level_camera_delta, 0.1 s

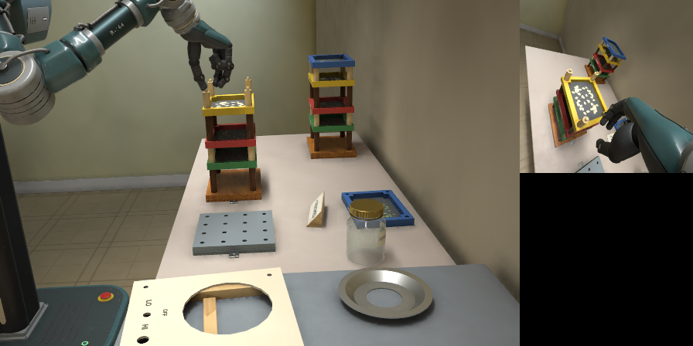R -114 181 1117, 1 100 1, 75 -2 66, 23, tips 15 28 124, 24 66 125, 6 66 125, -10 40 66, -22 39 59. Base. Camera 469, -1 33 94, 100 4 0

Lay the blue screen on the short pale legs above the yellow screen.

R513506471500506499501t500500500m500500500r500500499l501500500 B500500500
